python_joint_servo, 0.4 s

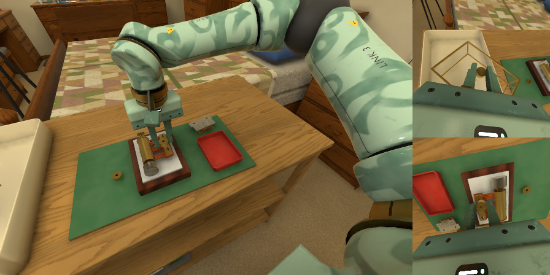R joints 126 27 -107 100 -101 96 -137, 520 -102 916, 0 0 -100, 5 100 0, 24. L joints 64 71 -32 114 -122 66 -8, 608 324 993, 74 -36 -57, -44 -90 0, 21. Torso joints 193. Base. Head -31 45. Camera 204 -42 1227, 60 -36 -71, -52 -86 0
right.servo_j([2.207, 0.469, -1.871, 1.742, -1.769, 1.672, -2.396])
right.gripper.move(0.024)
left.servo_j([1.117, 1.243, -0.566, 1.987, -2.123, 1.156, -0.138])
left.gripper.move(0.021)
torso.move(0.193)
base.move(0.000, 0.000, 0.000)
head.move(-0.543, 0.787)

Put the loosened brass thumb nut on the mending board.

right.servo_j([2.182, 0.261, -1.806, 1.652, -1.761, 1.691, -2.094])
right.gripper.move(0.013)
left.servo_j([1.118, 1.243, -0.566, 1.988, -2.124, 1.156, -0.136])
left.gripper.move(0.000)
